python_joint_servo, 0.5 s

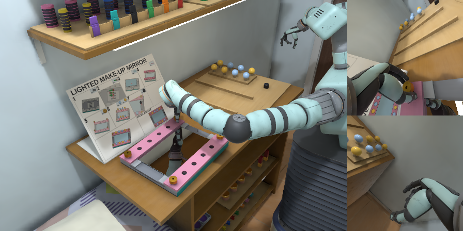R joints 62 136 -45 123 120 -48 41, 467 -426 138, 0 1 -100, 100 -9 0, 34, tips 15 6 105, 18 73 105, 4 32 88. L joints 76 82 -47 75 139 -81 -24, 627 376 51, 0 0 -100, -58 82 -1, 33, tips 14 -16 105, 18 -61 105, 3 -62 105. Torso joints 96. Base. Camera -23 1177 754, 53 -64 -56, -79 -62 -5
right.servo_j([1.076, 2.375, -0.784, 2.154, 2.094, -0.831, 0.711])
right.gripper.move(0.034)
right.move_thumb(0.015, 0.006, 0.105)
right.move_index(0.018, 0.073, 0.105)
right.move_middle(0.004, 0.032, 0.088)
left.servo_j([1.321, 1.433, -0.812, 1.317, 2.430, -1.414, -0.416])
left.gripper.move(0.033)
left.move_thumb(0.014, -0.016, 0.105)
left.move_index(0.018, -0.061, 0.105)
left.move_middle(0.003, -0.062, 0.105)
torso.move(0.096)
base.move(0.000, 0.000, 0.000)

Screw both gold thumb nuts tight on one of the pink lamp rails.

right.move_thumb(0.015, 0.006, 0.104)
right.move_index(0.017, 0.072, 0.105)
right.move_middle(0.005, 0.031, 0.089)
left.servo_j([1.359, 1.440, -0.809, 1.307, 2.448, -1.462, -0.383])
left.gripper.move(0.036)
left.move_thumb(0.013, -0.015, 0.105)
left.move_index(0.018, -0.062, 0.105)
left.move_middle(0.003, -0.063, 0.105)
